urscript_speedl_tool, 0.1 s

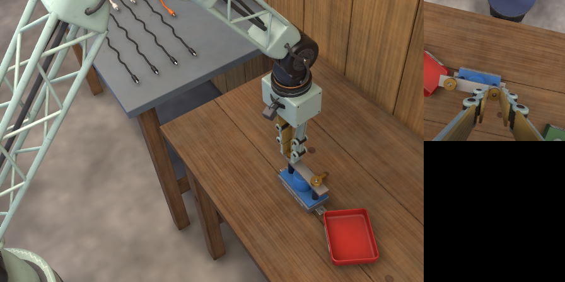R 83 1016 806, 0 100 0, -57 0 82, 26. Camera 1140, -9 76 64, 99 12 0

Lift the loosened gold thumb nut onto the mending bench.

speedl(in_tool([0.000, 0.000, 0.000, -0.02, -0.03, -1.57]), a=5)
rq_move(230)
